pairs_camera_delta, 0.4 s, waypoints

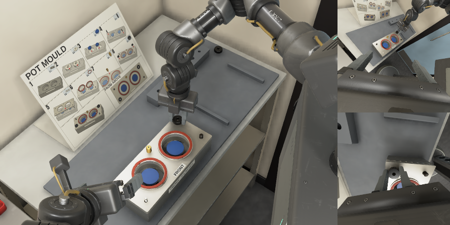R 29 19 1376, 2 63 78, 95 24 -21, 30. L -116 143 874, 24 -14 96, 94 -21 -26, 110. Base. Camera 2001, -1 -63 -78

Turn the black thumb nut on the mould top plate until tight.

R: position x=-2 y=+3 z=-2 rotation rx=+0.3 ry=+32.3 rz=+40.4 grip=-13 | L: position x=-1 y=+1 z=+0 rotation rx=+0.0 ry=+0.0 rz=+0.0
